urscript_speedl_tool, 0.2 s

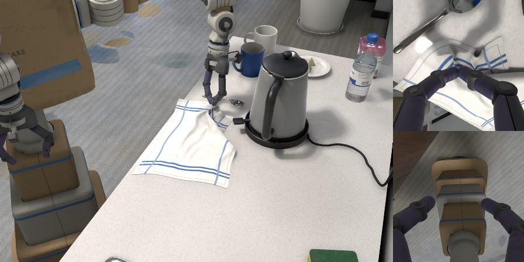R -411 683 704, -1 100 0, -96 -1 -28, 59, tips 0 -38 146, 0 37 147. L 37 738 992, -10 97 -23, 55 -14 -82, 0, tips 0 7 145, 0 -6 145. Camera 1690, -1 65 76, 100 2 0

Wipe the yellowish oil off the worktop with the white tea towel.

speedl(in_tool([-0.002, 0.004, 0.000, 0.00, 0.00, 0.00]), a=5) # right
rq_move(135) # right
set_thumb([0.000, 0.000, 0.000]) # right
set_index([0.000, 0.000, 0.000]) # right
speedl(in_tool([-0.158, 0.088, 0.012, -0.05, -0.04, -0.13]), a=5) # left
rq_move(248) # left
set_thumb([0.000, 0.022, 0.006]) # left
set_index([0.000, -0.022, 0.011]) # left
